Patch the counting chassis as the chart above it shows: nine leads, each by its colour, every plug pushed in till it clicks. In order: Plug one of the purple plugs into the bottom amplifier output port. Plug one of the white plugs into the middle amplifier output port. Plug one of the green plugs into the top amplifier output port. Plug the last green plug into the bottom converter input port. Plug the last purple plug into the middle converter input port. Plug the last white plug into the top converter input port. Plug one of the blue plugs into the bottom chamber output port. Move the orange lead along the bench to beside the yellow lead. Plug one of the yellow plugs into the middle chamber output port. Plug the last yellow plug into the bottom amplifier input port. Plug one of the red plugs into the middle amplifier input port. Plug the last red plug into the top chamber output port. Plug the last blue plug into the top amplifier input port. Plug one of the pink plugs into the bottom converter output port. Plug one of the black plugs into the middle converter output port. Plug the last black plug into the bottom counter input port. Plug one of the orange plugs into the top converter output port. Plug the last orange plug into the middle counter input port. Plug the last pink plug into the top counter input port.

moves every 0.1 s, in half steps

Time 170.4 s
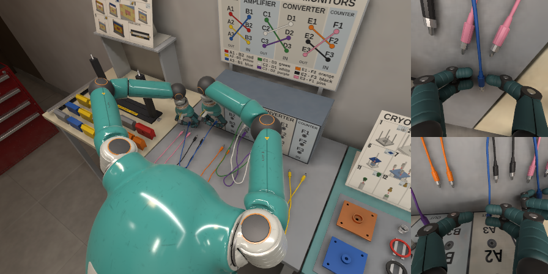C547 R492693447507599510418500557018t500482630i512517631m488517631e532637381 L458715470507599511404503527020t500519630i512481630m488483630e388632441

L500486500
L500474500t500499500i500502500
L500466500
L500468500
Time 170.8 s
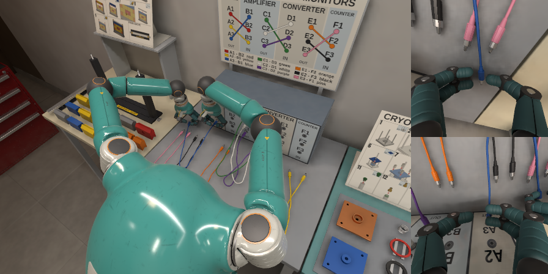C547 R492693447507599510418500557018t500482630i512517631m488517631e532637381 L458710470507599511404504527019t500519630i512482631m488483630e387630440

L500476500
L500486500
hold
hold
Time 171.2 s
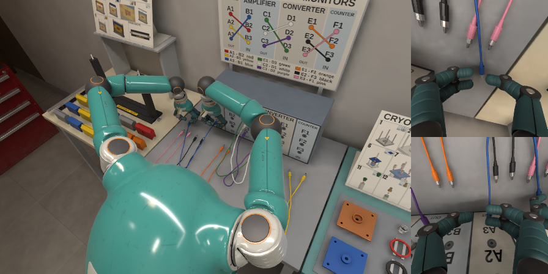C547 R492693447507599510418500557018t500482630i512517631m488517631e532637381 L458707470507599511404503527019t500518630i512483631m488483630e386629440

hold
R505488493 L505496493500502500500
R513472484e527478492 L513490484500504500500
R524452473501498502500e547466485 L524480473499506498500
